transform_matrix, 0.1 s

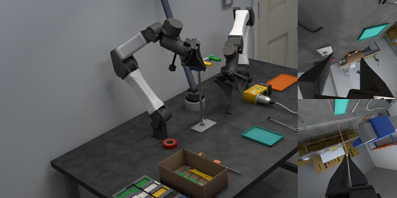R 256 -206 336, 75 46 -48, -39 89 23, 5. L 224 35 108, 36 -66 -66, 87 -1 49, 75. Camera 1436 -1501 1056, -69 58 -43, 68 73 -11
right matrix: -0.529 -0.394 0.752 0.256 -0.013 0.890 0.457 -0.206 -0.849 0.232 -0.475 0.336; gripper: 0.005
left matrix: 0.331 0.872 0.361 0.224 0.755 -0.015 -0.656 0.035 -0.567 0.489 -0.663 0.108; gripper: 0.075

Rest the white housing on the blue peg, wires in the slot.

right matrix: -0.530 -0.395 0.750 0.244 0.017 0.880 0.475 -0.201 -0.848 0.264 -0.460 0.339; gripper: 0.002
